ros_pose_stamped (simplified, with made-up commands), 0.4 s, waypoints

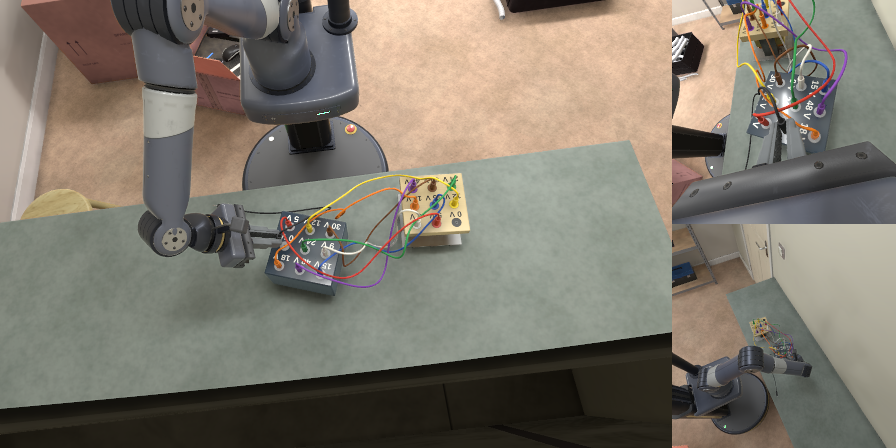R 506 -33 153, -13 65 -75, 98 21 2, 10. Base. Camera 809 127 968, -36 -4 -93, 9 99 -8
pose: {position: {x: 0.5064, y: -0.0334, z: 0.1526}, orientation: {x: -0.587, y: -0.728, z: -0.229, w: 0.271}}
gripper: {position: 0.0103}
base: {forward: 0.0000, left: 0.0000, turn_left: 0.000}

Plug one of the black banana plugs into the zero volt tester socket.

pose: {position: {x: 0.5069, y: -0.0311, z: 0.1329}, orientation: {x: -0.592, y: -0.721, z: -0.229, w: 0.276}}
gripper: {position: 0.0002}
base: {forward: 0.0000, left: 0.0001, turn_left: 0.000}
